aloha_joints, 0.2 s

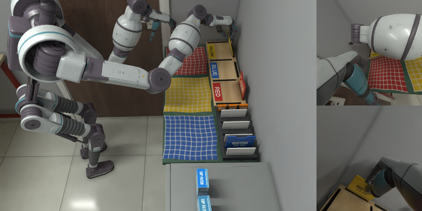R joints 86 17 -47 74 -3 -78 61, 1016 -146 141, 35 -16 -92, 83 -40 38, 0, tips 21 46 153, 30 65 155, 5 66 155. L joints 55 -23 -16 122 -28 -115 1, 654 -28 202, 0 0 -100, -100 0 0, 119, tips 21 14 152, 30 -130 154, 6 -130 154. Torso joints 423. Base. Camera 192 -1179 1125, 20 59 -78, 91 -41 -8
[0.965, -0.404, -0.280, 2.123, -0.482, -2.006, 0.012, 1.00, 0.021, 0.014, 0.152, 0.030, -0.130, 0.154, 0.006, -0.130, 0.154, 1.499, 0.298, -0.821, 1.288, -0.047, -1.355, 1.073, 0.00, 0.021, 0.046, 0.153, 0.030, 0.065, 0.155, 0.005, 0.066, 0.155, 0.423, 0.000, 0.000, 0.000]

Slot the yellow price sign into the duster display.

[0.964, -0.403, -0.281, 2.123, -0.482, -2.006, 0.012, 1.00, 0.021, 0.014, 0.152, 0.030, -0.130, 0.154, 0.006, -0.130, 0.154, 1.501, 0.297, -0.827, 1.281, -0.050, -1.356, 1.082, 0.00, 0.023, 0.061, 0.148, 0.029, 0.054, 0.151, 0.006, 0.060, 0.153, 0.423, 0.000, 0.000, 0.000]
